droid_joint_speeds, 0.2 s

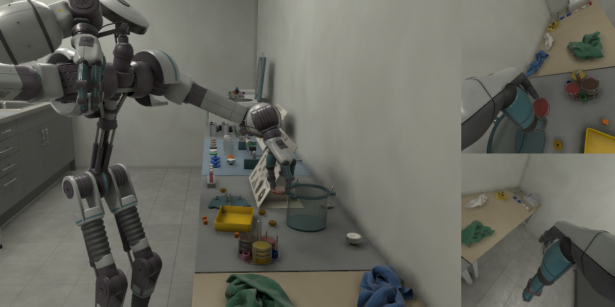R joints 126 81 -72 139 80 -115 90, 460 -387 1298, -1 0 -100, 75 -67 -1, 119, tips 21 -14 152, 30 130 154, 6 130 155. L joints 70 49 -55 115 45 -73 41, 698 161 977, 0 -1 -100, -96 28 -1, 33, tips 21 -22 153, 21 -93 155, 9 -56 78. Torso joints 506. Base. Camera 1354 -996 1417, -58 78 -24, 80 60 1

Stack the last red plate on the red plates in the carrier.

[-0.01, 0.00, 0.00, 0.00, -0.01, 0.01, 0.00, 0.00, 0.000, 0.000, 0.000, 0.000, 0.000, 0.000, 0.000, 0.000, 0.000, -0.05, -0.46, -0.17, -0.27, -0.41, -0.04, 0.20, 0.85, 0.005, 0.001, -0.003, 0.000, 0.000, 0.000, 0.000, 0.000, 0.000, 0.001, 0.000, 0.000, 0.00]
